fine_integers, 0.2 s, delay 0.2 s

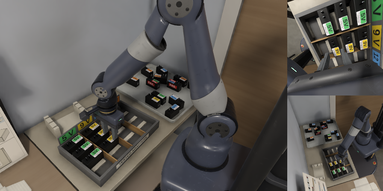R 401 96 89, 0 0 -100, 99 -17 0, 38. Base. Camera 52 535 705, 35 -71 -62, -89 -46 3
40064,9645,8925,24009,20241,-92,3802,0,0,0

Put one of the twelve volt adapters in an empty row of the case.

36111,1367,12343,24326,19871,-72,4202,-8,9,0
